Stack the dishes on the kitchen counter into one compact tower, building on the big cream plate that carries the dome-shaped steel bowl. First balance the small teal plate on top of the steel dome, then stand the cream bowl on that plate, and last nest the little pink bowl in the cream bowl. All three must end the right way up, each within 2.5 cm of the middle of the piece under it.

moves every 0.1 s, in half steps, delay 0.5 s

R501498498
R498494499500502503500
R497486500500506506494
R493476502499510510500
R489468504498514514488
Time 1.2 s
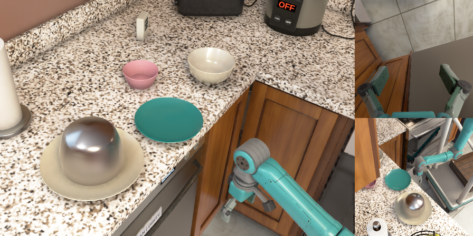C542 R561752427500600500426500433096

R486458504499520520500
R485450506498524524494
R482448506498524524500
R482446506499526526494
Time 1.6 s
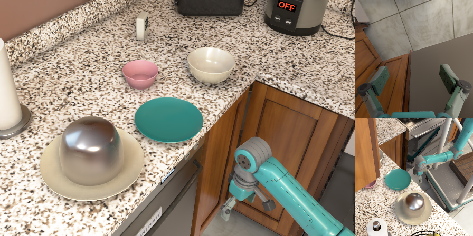C542 R561750427497600500424498435096

R482446506498526527500
R482446506498526527494
R481446507499526526500
R481446507499524526494
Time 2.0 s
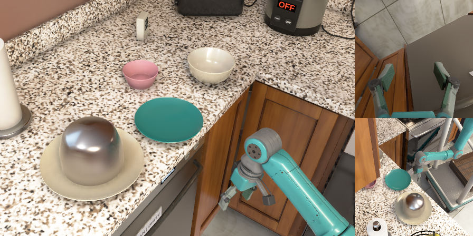C542 R557741428482598500416485448078

R482446506498524527500
R482446506498526527494
R482444506498526527500
R484444507499526526494
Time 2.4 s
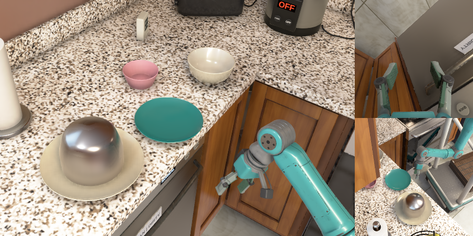C542 R553730429464593505412467466066

R484446507499526526500
R481446507498524527494
R481444507498524527500
R484444507499526526494
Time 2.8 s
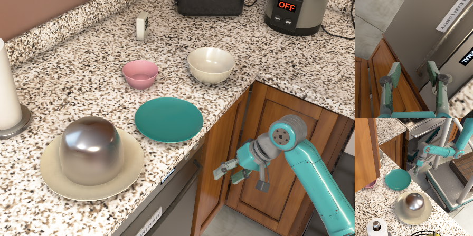C542 R549718431448584512415450483054

R484444507499526526500
R484446507498526527494
R485446506498526527500
R485444506499524526496
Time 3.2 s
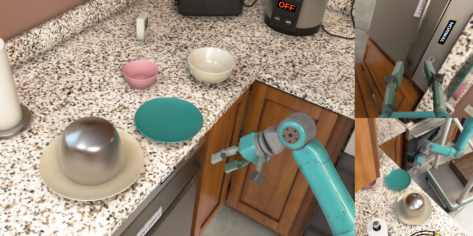C542 R544707433436573522425434499042

R485448506501522524500
R486456507500520521500
R490466505500516516500
R493474502500512513500
